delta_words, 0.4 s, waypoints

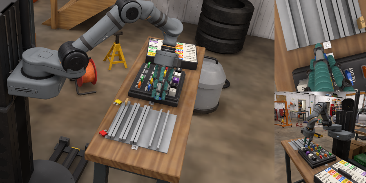R 187 875 1292, -10 90 -41, -95 -21 -22, 35. Base. Camera 927, 6 55 83, 99 -11 0

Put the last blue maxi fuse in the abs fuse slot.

R right 5 up 14 away 19 tipaway 5 tipright 2 close 4 B500500500
